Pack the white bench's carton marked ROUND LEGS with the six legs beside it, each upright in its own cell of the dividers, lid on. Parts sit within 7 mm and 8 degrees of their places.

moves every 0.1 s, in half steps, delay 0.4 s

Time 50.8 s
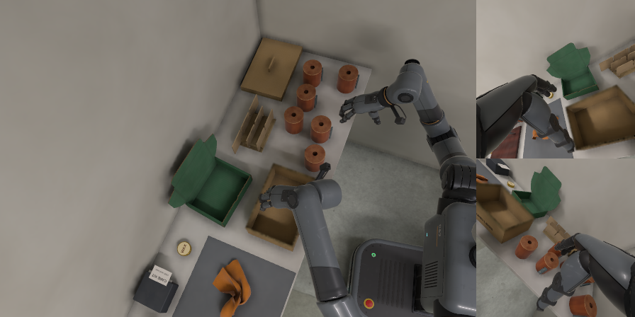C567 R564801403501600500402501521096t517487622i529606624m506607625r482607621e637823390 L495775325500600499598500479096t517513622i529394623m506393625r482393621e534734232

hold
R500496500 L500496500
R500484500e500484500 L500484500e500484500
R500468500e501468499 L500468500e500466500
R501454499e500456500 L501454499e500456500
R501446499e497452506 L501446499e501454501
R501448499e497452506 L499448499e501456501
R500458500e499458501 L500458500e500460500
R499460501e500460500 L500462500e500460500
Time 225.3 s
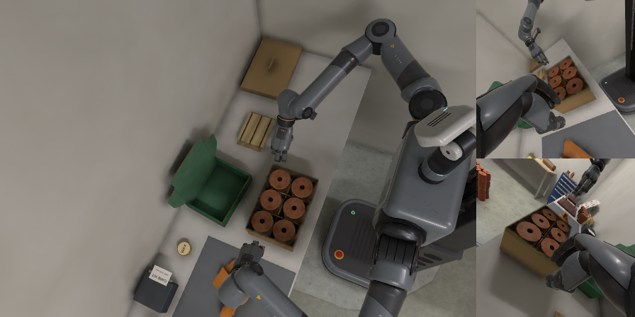C567 R498830393500600496455496411028t517525624i526569625m506570625r487540567e582756456 L471806285500600501478501403026t516475624i525432625m506432625r487460567e537766217

R490502600500538500500
R493504600500536500500
R490502600500536500500
R490502600500538500500
R490502600501538501500
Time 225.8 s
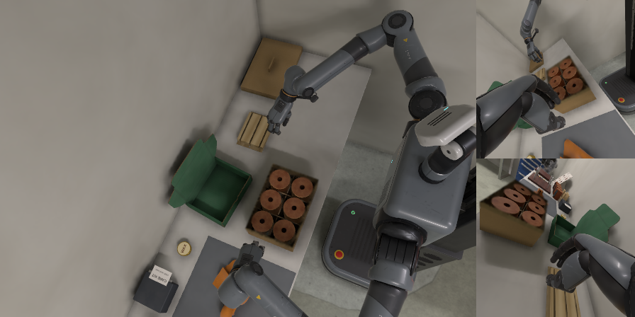C567 R496831420499600495426496432025t517526623i525568625m506568625r487540567e594753459 L471806285500600501478501403026t516475624i525432625m506432625r487460567e537766217

R492502602501538501500e508490500
R490502600500538500500
R490502600500538500500
R490502600500538500500
R490502600501538501500
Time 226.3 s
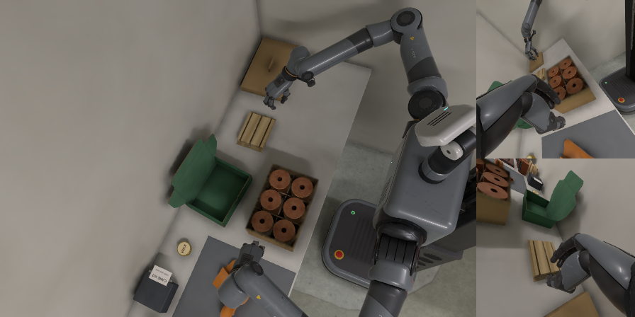C567 R493832448497600496407496462026t517526623i525568625m506568625r487540567e599751459 L471806285500600501478501403026t516475624i525432625m506432625r487460567e537767217

R492504599501538501500
R492504599500538500500
R490504600500538500500e475506497
R489504599501538499500
R490502595503536500500
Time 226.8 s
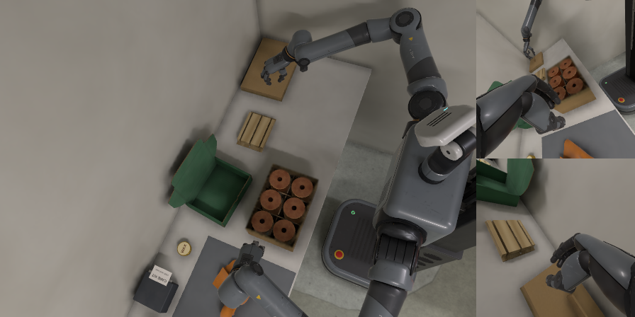C567 R490833478496600498400496501026t517526623i525568625m506568625r487540567e598753459 L471806285500600501478501403026t516475624i525432625m506432625r487460567e537767217

R492502585501534501500
R495502565501526501500
R496502541500516500500
R496500521
R499498507503502500500
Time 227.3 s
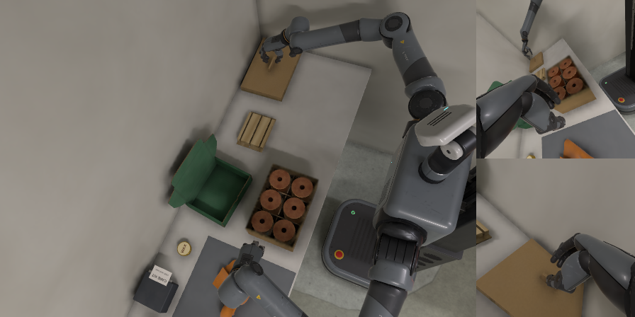C567 R488833502495600499405496532026t517526623i525568625m506568625r487540567e590756458 L471806285500600500478500403026t516475624i525432625m506432625r487460567e537766217

hold
R500500500
hold
hold
R499512499
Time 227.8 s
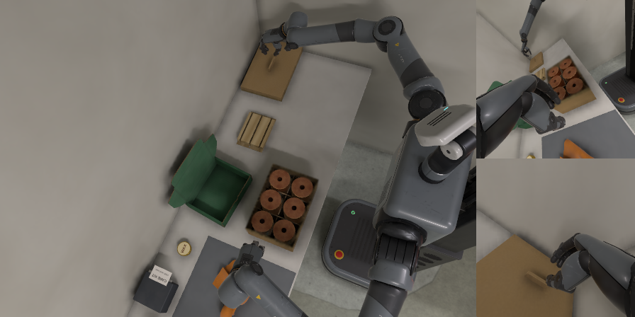C567 R488834507496600501408496539026t517526623i525568625m506568625r487540567e587758457 L471806285500600500478501403026t516475624i525432625m506432625r487460567e537766217

R500528497
R501546496
R503558497499500501500
R501556499
R501550499e483522494
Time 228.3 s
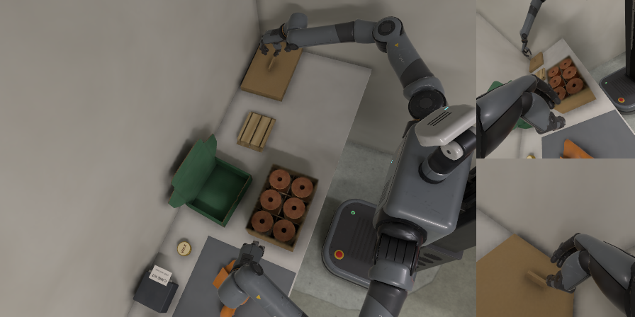C567 R488836507495600501408496539026t517526623i525568625m506568625r487540567e586759457 L471806285500600501478501403026t516475624i525432625m506432625r487460567e537766217

R501542499
R500532500
R500526500
R500516500
R500508500
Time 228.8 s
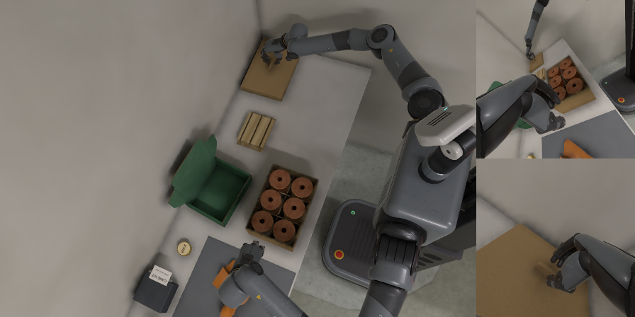C567 R488850507495600500408495539026t517526623i525568625m506568625r487540567e583766456 L471806285500600500478501403026t516475624i525432625m506432625r487460567e537767217

hold
hold
hold
Rt500505500i500495500m500495500
R500500500
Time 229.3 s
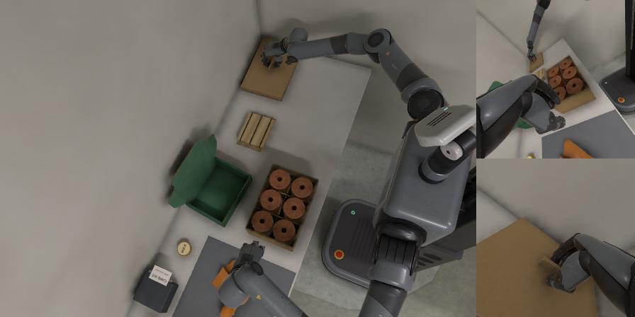C567 R488854507495600500408495538026t517526623i525568625m506568625r487540567e581769455 L471806285500600500478501403026t516475624i525432625m506432625r487460567e537767217

Ri500495500m500495500
Rt500504500i500495500m500495500
Rt500504500i500495500m500495500
Ri499495500m500495500
Rt500504500i499494500m500494500
Rt500504500i499494500m500494500
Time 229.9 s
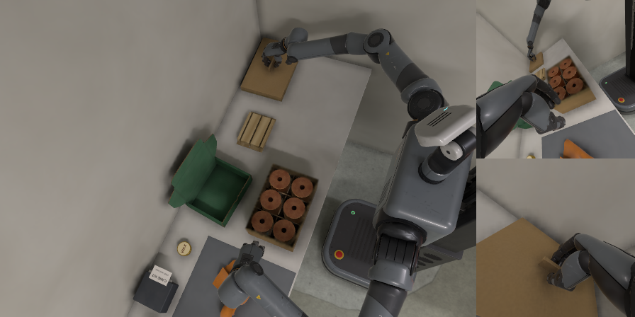C567 R488854507495600500408495539013t517531623i525561625m506561625r487540567e581769455 L471806285500600500478501403026t516475624i525432625m506432625r487460567e537767217

Rt500502500i499494500m500497500
Rt501506498i500497498m500497498r500500499
Rt501514495i500495497m500495496r500500497
Rt502520493i499493496m500493496
Rt502518493m500493496r500500497
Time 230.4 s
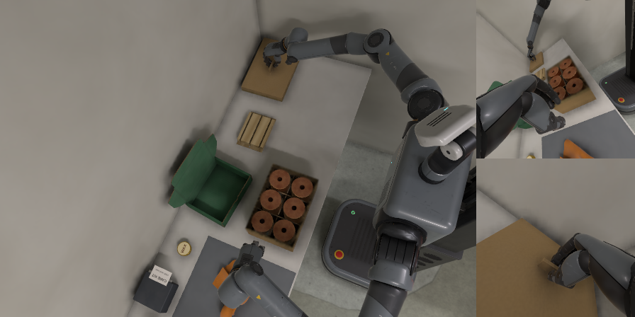C567 R488854507495600500408495538005t517533624i524555626m506555626r487540567e581769455 L471806285500600501478501403026t516475624i525432625m506432625r487460567e537767217

Rt502517494i499490496m500491496r500500497
Rr500500497
Rr500500497
hold
R500494500m500492496r500501497
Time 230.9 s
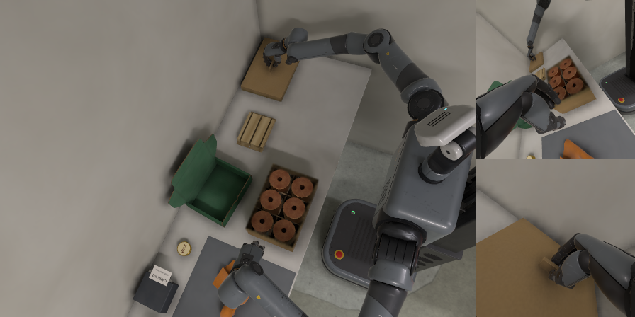C567 R488854507495600500408495538003t517536623i524555625m506555624r487540562e581769455 L471806285500600500478501403026t516475624i525432625m506432625r487460567e537767217

R501484499
R501462499
R500436500r500501498
R500412500
R501398499e525444511
R501394496e523446508
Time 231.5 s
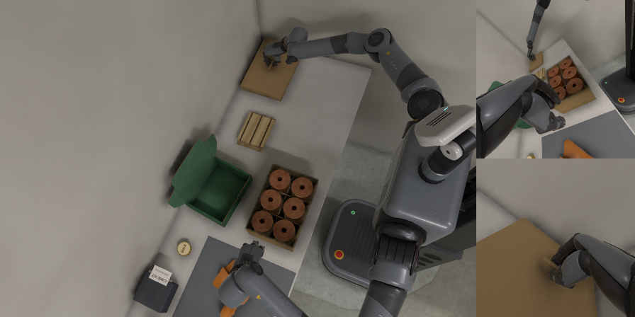C567 R488852507495600500408495539003t517536623i524555625m506555624r487541558e583766456 L471806285500600500478500403026t516475624i525432625m506432625r487460567e537767217

R501396493499500499500e525450503
R501414476
R500436452
R501462425
R501482405500500497500
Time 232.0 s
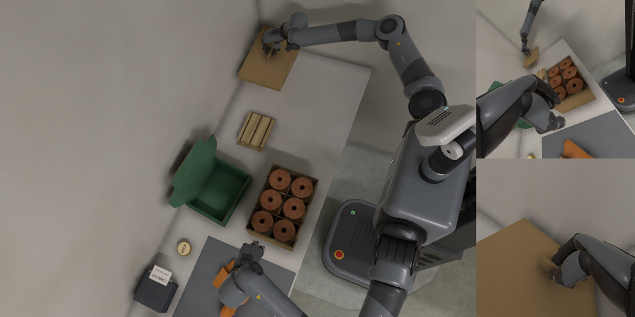C567 R488827506495600500408495539003t517536623i524555625m506555624r487542556e590753458 L471806285500600500478501403026t516475624i525432625m506432625r487460567e537767217

R501494394
R501500391
R503500390499500499500
R503498393500500497500e504488499
R503498390e499490499
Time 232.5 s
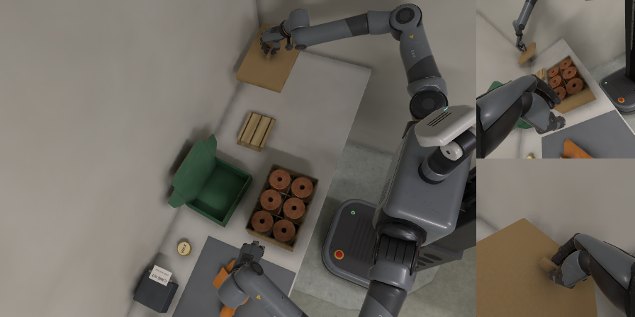C567 R488815488496600500408496539003t517536623i524555625m506555624r487542556e599746458 L471806285500600500478501403026t516475624i525432625m506432625r487460567e537767217

R501498388499500499500
R501500391
R501498391500500497500
R501498391
R501496391
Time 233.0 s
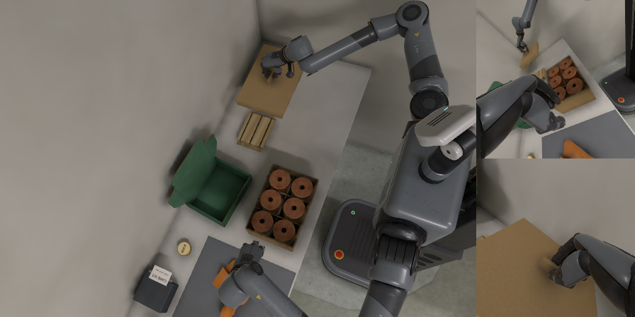C567 R489814459497600501408497539003t517536623i524555625m506555624r487542556e600745458 L471806285500600500478500403026t516475624i525432625m506432625r487460567e537766217

R501496391497498497500e456502493
R503498390e450502490
R503500390500500497500e442506487
R501498391
R500496390500500497500
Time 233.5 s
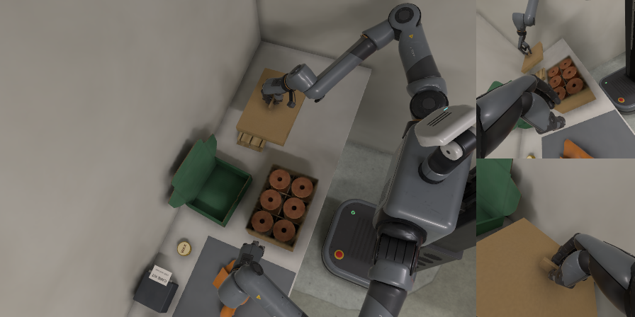C567 R489814429498600501408498539003t517536623i524555625m506555624r487542556e592746458 L471806285500600500478500403026t516475624i525432625m506432625r487460567e537766217

R503498390
R503498390e424506463
R501498391499500499500e422502456
R503498393500500497500
R503496390500500497500
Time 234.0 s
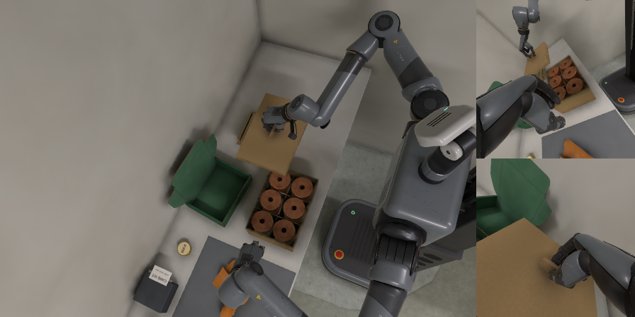C567 R489813399501600501408500539003t517536623i524555625m506555624r487542556e574749452 L471806285500600500478500403026t516475624i525432625m506432625r487460567e537767217

R503498390
R501496391e431500425
R503498393499500499500
R504498394
R504504408499500499500
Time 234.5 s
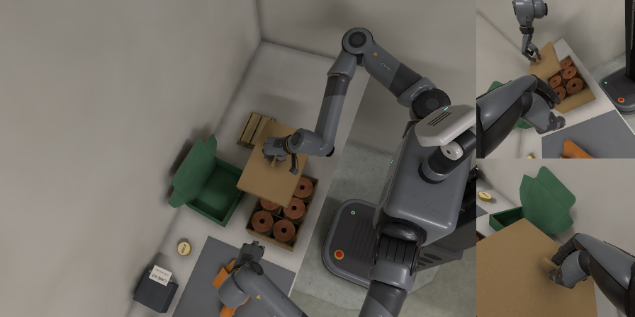C567 R490813369502600501408502539003t517536623i524555625m506555624r487542556e552751437 L471806285500600500478500403026t516475624i525432625m506432625r487460567e537766217

R503514432
R501520459
R500518483500500500500
R500514497
hold
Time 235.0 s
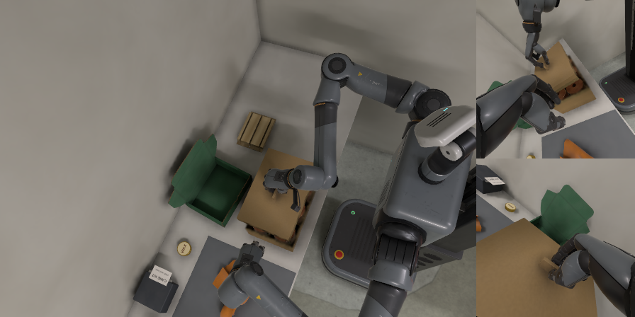C567 R490813342504600501408503540003t517536623i524555625m506555624r487542556e538753418 L471806285500600500478501403026t516475624i525432625m506432625r487460567e537767217

R501502501
hold
hold
hold
R504500507503496500500
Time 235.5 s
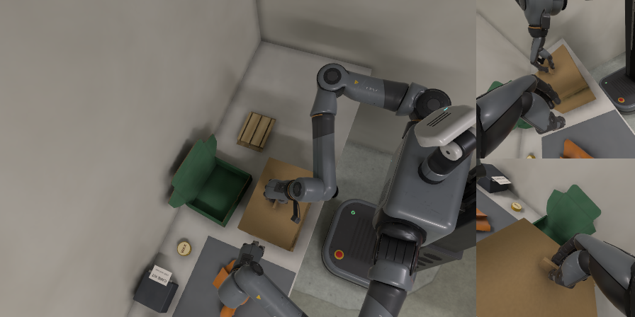C567 R490817339504600501408503540003t517536623i524555625m506555624r487542556e537755415 L471806285500600500478500403026t516475624i525432625m506432625r487460567e537767217

R506504511506494503500
R506516508
R503526503e497506500
R500526500e497504497
R500524500
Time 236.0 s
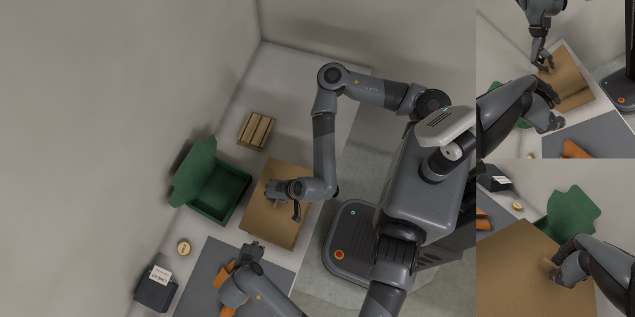C567 R490817340503600503407501538003t517536623i524555625m506555624r487542556e538755416 L471806285500600501478501403026t516475624i525432625m506432625r487460567e537767217

R503520500
R504514501
R507508504
R511508506
R510512504
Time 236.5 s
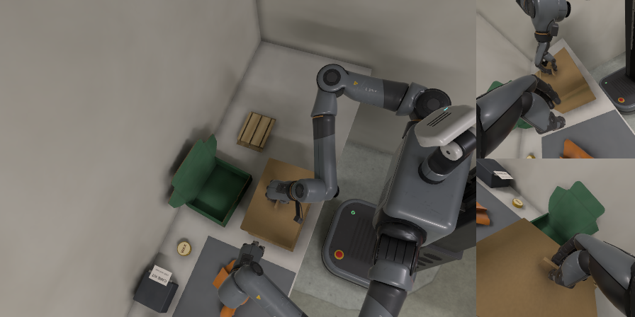C567 R491824340503600504407501537003t517536623i524555625m506555624r487542556e538757416 L471806285500600501478501403026t516475624i525432625m506432625r487460567e537767217

R504518501500500503500
R501522501500500506500
R503526503499500507500
R504526501497500508500
R503524500499500510500
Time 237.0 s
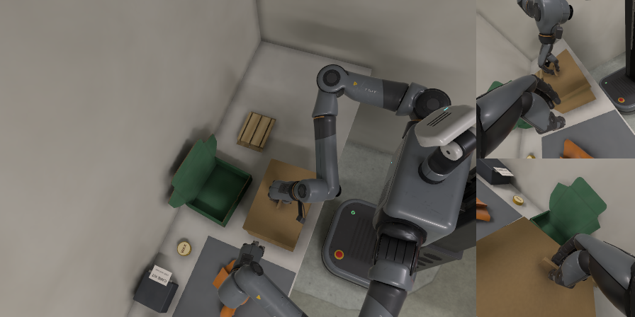C567 R493827341502600504407500537003t517536623i524555625m506555624r487542556e538759417 L471806285500600501478501403026t516475624i525432625m506432625r487460567e537767217

R503520500499500507500
R501512499499500504500
R500506500
hold
hold
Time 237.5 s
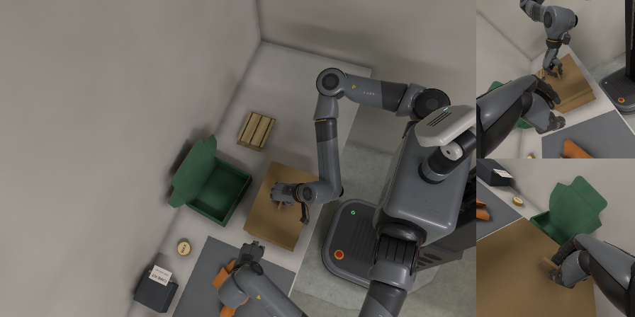C567 R493834341494600502407494537003t517536623i524555625m506555624r487542556e538763417 L471806285500600500478501403026t516475624i525432625m506432625r487460567e537767217

Rt501509497i500495498m500496498 Lt500505500i500495500m500495500
Rt500499500i500499500m500499500 Lt500510500i501490500m500489500
Ri500501500m500501500 Lt500515500i501485500m500485500
Rt500499500i500502500m500502500 Lt500517500i502483500m500483500
Rt500499500i500503500m500503500 Lt500518500i502482500m500482500
R500502500t500498500i500503500m500503500 Lt500519499i501484500m500482500
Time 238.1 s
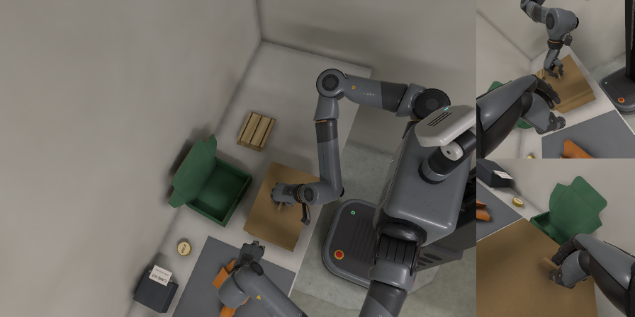C567 R493834341493600502407493537005t517534623i524556625m506555625r487542556e538763417 L471806285500600501478501403040t516481624i526425625m506425625r487460567e537767217

Rt500491500i501510500m500510500r500499504 Lt501517498i501485499m500483500
Rt500484500i501514500m500514500r500499505 Li501490499
Rt500477500i502518500m500518500r500499505
Rt500472499i502518500m500518500r500499506
Rt501469497i502518500m500518500r500499505
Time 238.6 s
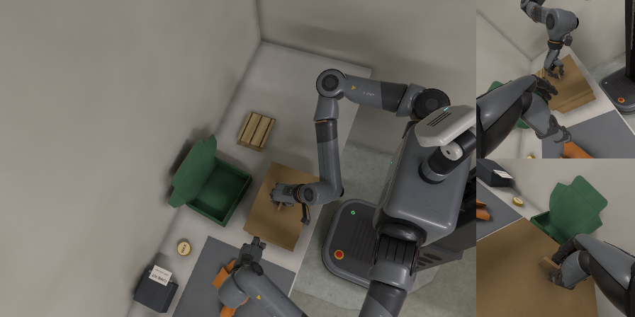C567 R493835341494600502407493537012t517532623i525561625m506560625r487542557e538763417 L471806285500600501478501403090t516506623i528401625m506400625r487460567e537767217

Rt501468495i502517500m500518500r500500504
Rt501470493i502517500m500518500r500500502
Rt500487498i501514500m500517500
Rt499503502
Rt499510504i501505499
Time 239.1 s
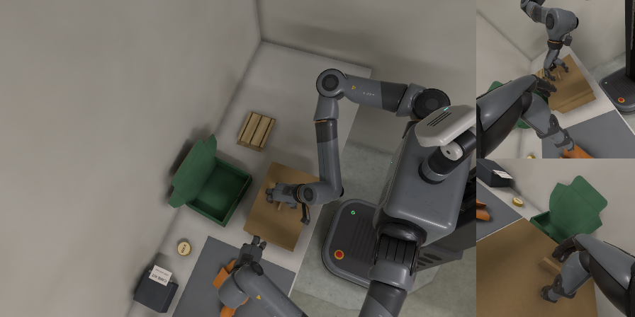C567 R493835341494600502407493537080t518493621i527589625m506588625r487540566e538763417 L471806285500600501478501403096t517511622i529395624m506394625r487460567e537767217

Rt499508503
hold
hold
hold
hold
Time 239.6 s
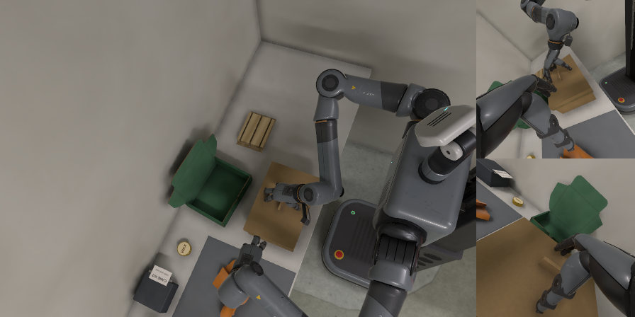C567 R493835341494600502407493537096t517486622i529605624m506605625r487540566e538763417 L471806285500600501478501403096t517511622i529395624m506394625r487460567e537767217

hold
R500498500
R500494500
R500486500e500488503
R501474501e500482503
R504454499e501472507
R508434497
R517420494
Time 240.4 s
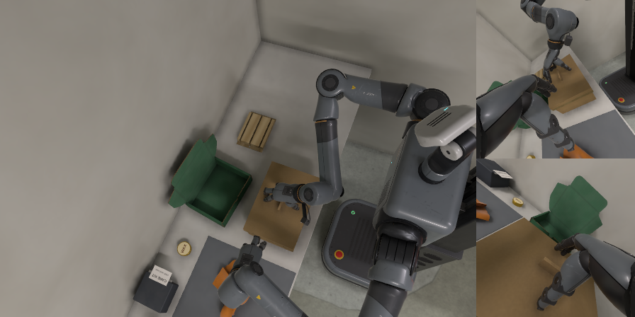C567 R493833341493600502407493537096t517488622i529605624m506605625r487540566e538762417 L471806285500600501478501403096t517511622i529395624m506394625r487460567e537767217

R528412489
R537414486e500460494
R541420482e499460496
R537436483
R527456490
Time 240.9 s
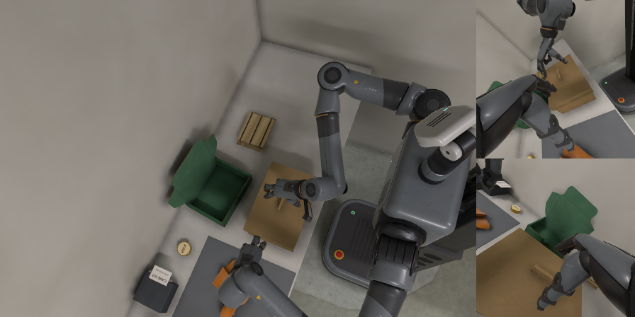C567 R496818340493600502407493537096t517488622i529605624m506605625r487540566e539754419 L471806285500600501478501403096t517511622i529395624m506394625r487460567e537767217

R514474494
R506490497
hold
hold
hold
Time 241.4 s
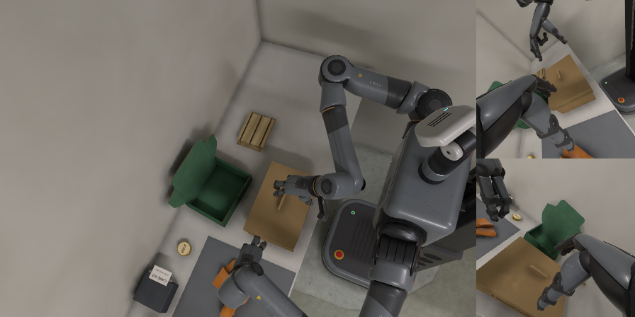C567 R505800336493600502407493537096t517488622i529605624m506605625r487540566e539748417 L471806285500600501478501403096t517511622i529395624m506394625r487460567e537767217

hold
hold
hold
hold
hold
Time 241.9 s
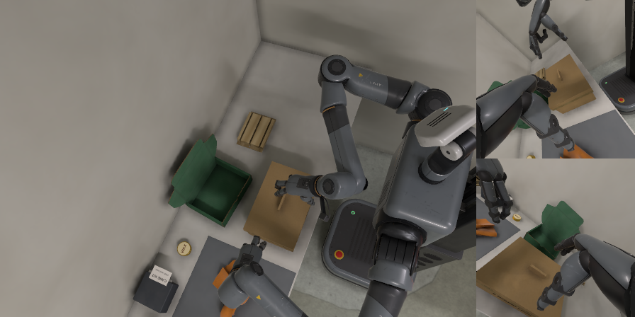C567 R505800336493600502407493537096t517488622i529605624m506605625r487540566e539747417 L471806285500600501478501403096t517511622i529395624m506394625r487460567e537767217

hold
hold
hold
hold
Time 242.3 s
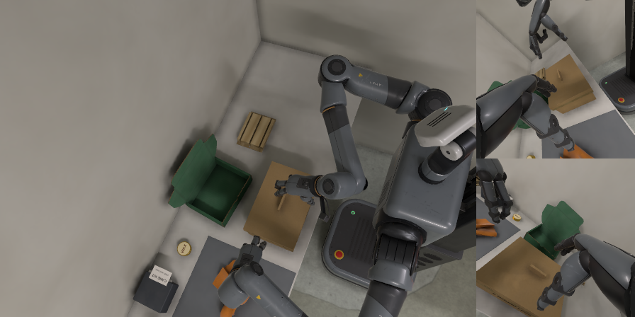C567 R505800336493600502407493537096t517488622i529605624m506605625r487540566e539747417 L471806285500600501478501403096t517511622i529395624m506394625r487460567e537767217

hold
hold
hold
hold
hold
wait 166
done
